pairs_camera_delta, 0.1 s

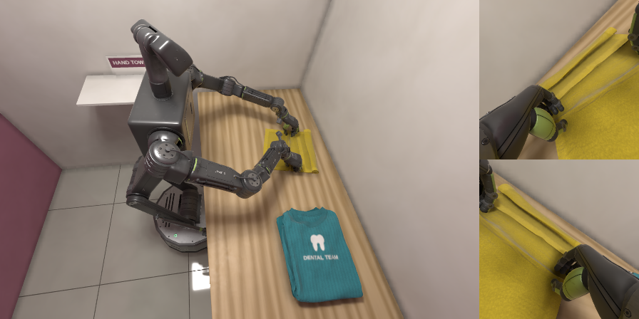R 278 33 1223, -4 52 85, 100 0 5, 18, tips 16 33 123, 21 65 125, 4 66 124, -13 66 121, -28 68 109. L 298 -152 1352, -4 61 79, -99 -13 5, 18, tips 15 -33 123, 21 -65 125, 4 -66 124, -12 -66 122, -28 -68 109. Base. Camera 1020, 7 -56 -82

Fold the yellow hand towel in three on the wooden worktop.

R: position x=-2 y=+3 z=+4 rotation rx=-0.1 ry=-0.4 rz=+0.3 grip=+15 thumb thumb_x=-1 thumb_y=-11 thumb_z=+2 index index_x=+0 index_y=+5 index_z=+0 middle middle_x=+0 middle_y=+4 middle_z=+1 ring ring_x=+0 ring_y=+3 ring_z=+0 little little_x=+0 little_y=+3 little_z=+0 | L: position x=-2 y=+2 z=+6 rotation rx=+0.2 ry=-0.5 rz=+0.3 grip=+15 thumb thumb_x=+0 thumb_y=+11 thumb_z=+2 index index_x=+0 index_y=-5 index_z=+1 middle middle_x=+0 middle_y=-4 middle_z=+1 ring ring_x=+0 ring_y=-3 ring_z=+0 little little_x=+0 little_y=-3 little_z=+0 | base forward=+0 left=+0 turn_left=+0.0
